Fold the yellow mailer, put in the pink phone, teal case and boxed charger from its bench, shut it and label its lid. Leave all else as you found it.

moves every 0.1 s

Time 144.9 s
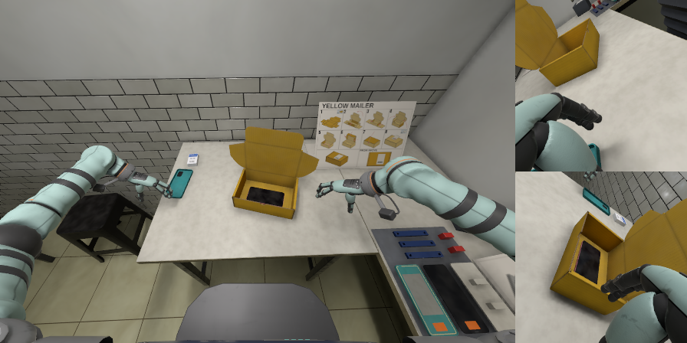C548 R562618321500600500419500558081t513490603i518589604m503589605e631578255 L408639339505598479402501481081t512511603i518412605m503410605e386584275 E500546

hold
hold
L501499499
hold
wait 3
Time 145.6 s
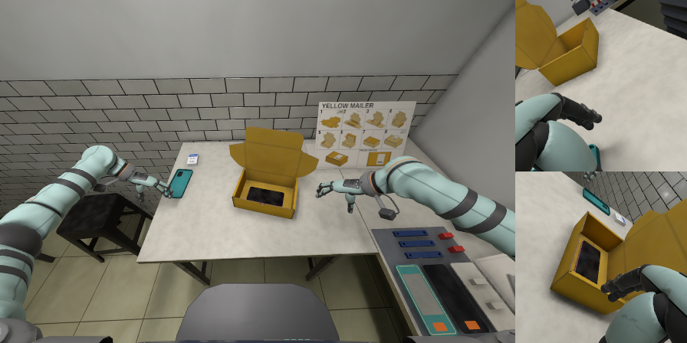C548 R562618321500600500419500558081t513490603i518589604m503589605e631578255 L408639339504598479402500481081t512511603i518412605m503410605e386584275 E500546

B503506491
B508515474
L498500501 B513525457
B516531446
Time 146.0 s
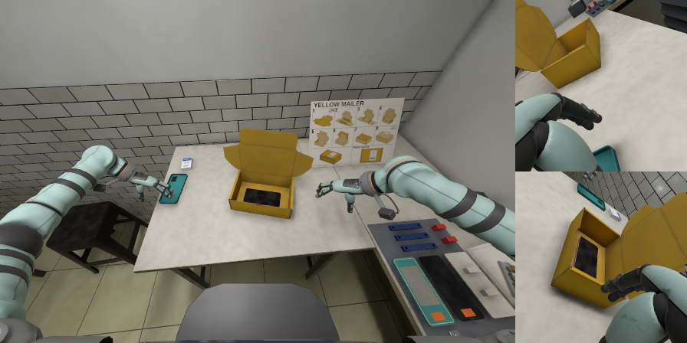C548 R561618321500600500419500558081t513490603i518589604m503589605e628578257 L407638340504598480402500480081t512511603i518412605m503410605e384585277 E500546

B517532445
B515529451
B510521465
B504509484
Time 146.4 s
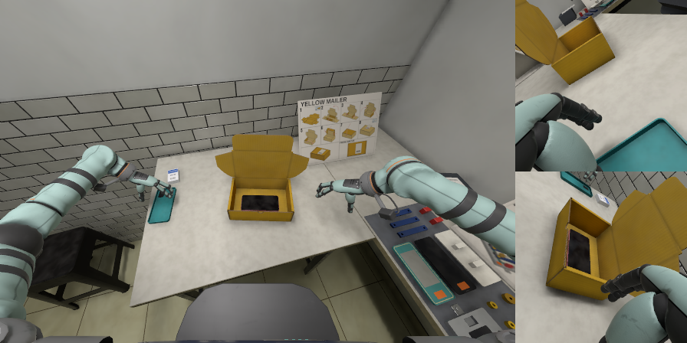C548 R563617320501600500419501558081t513490603i518589604m503589605e634578254 L409640339505598479402501481081t512511603i518412605m503410605e389584274 E500546

hold
hold
hold
hold
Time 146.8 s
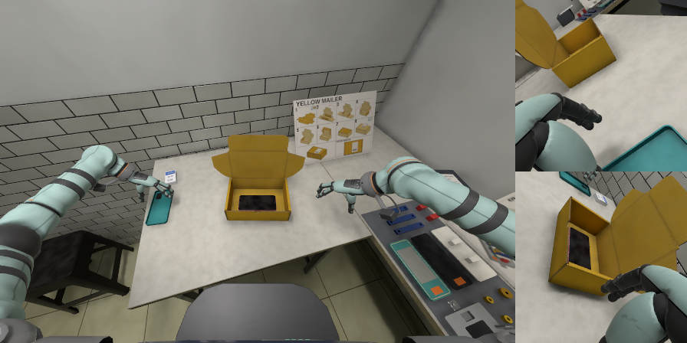C548 R561618321500600500419500558081t513490603i518589604m503589605e630578256 L407638339504598480402500481081t512511603i518412605m503410605e385584276 E500546

hold
hold
hold
hold
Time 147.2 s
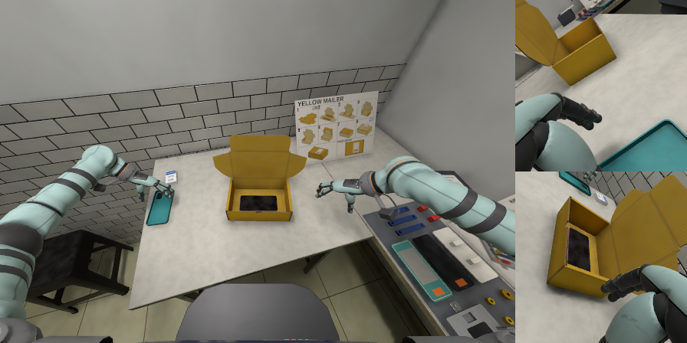C548 R562618320500600500419500558081t513490603i518589604m503589605e632578255 L408639339504598479402500481081t512511603i518412605m503410605e387584275 E500546

hold
hold
hold
E514504
